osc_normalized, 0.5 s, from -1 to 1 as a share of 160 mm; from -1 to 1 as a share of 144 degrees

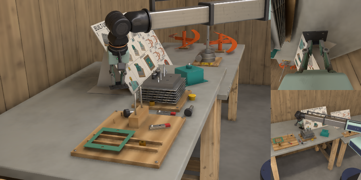R 729 589 62, 18 -29 -94, 85 52 0, 21. Base. Camera 205 1755 446, 35 -88 -32, -94 -35 -4

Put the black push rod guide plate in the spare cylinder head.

[-0.196, -0.011, 0.281, 0.001, 0.001, 0.267, 1.00, 0.000, 0.000, 0.000]
